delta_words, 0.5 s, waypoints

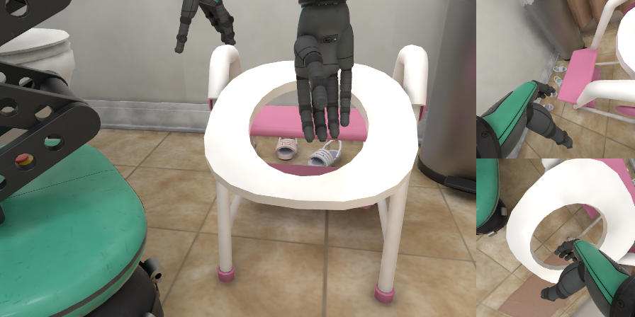R 91 173 458, 0 68 -73, 7 73 68, 80, tips 15 0 125, 21 94 125, 4 94 125, -13 95 122, -28 96 107. L -71 141 817, 0 100 0, -84 0 -54, 96, tips 15 12 123, 21 -106 124, 4 -106 125, -13 -107 122, -28 -104 102. Camera 583, -2 44 90, 100 4 0

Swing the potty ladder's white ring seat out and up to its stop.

R left 1 up 33 near 10 tipaway 8 close 1t500500500i500500501m500499500r500500500l500500500 L right 0 tipaway 0
